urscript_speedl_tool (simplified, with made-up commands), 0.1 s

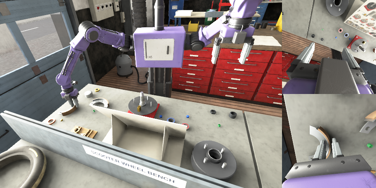R -510 642 793, 0 100 0, 100 0 0, 24. L 331 257 553, 0 100 0, -99 0 15, 94. Base. Camera 672, -4 59 81, 100 7 0

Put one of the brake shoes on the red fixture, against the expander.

right: speedl(in_tool([0.000, 0.000, -0.005, 0.00, 0.00, 0.00]), a=5)
right: rq_move(243)
left: speedl(in_tool([0.000, 0.000, 0.000, 0.00, 0.00, 0.00]), a=5)
left: rq_move(0)
set_base([0.000, 0.000, 0.00])
